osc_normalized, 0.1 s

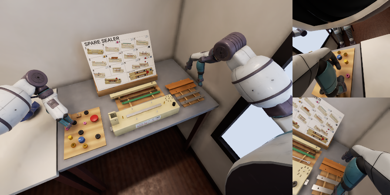R 584 -511 1021, 0 0 -100, 99 -15 0, 119, tips 21 -14 152, 30 130 154, 6 130 155. L 664 203 871, -1 0 -100, 87 50 -1, 12, tips 24 -35 133, 26 -82 135, 8 -54 93. Base. Head -24 48. Camera 153 -32 1497, 61 -27 -75, -41 -91 0

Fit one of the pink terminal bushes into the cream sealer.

[0.000, 0.000, 0.000, 0.000, 0.000, 0.000, -1.00, 0.000, 0.000, 0.000, 0.000, 0.000, 0.000, 0.000, 0.000, 0.000, -0.012, 0.019, -0.031, 0.000, 0.000, 0.000, 0.80, 0.000, 0.000, 0.000, 0.000, 0.000, 0.000, 0.000, 0.000, 0.000, 0.000, 0.000, 0.000, 0.000, 0.000]
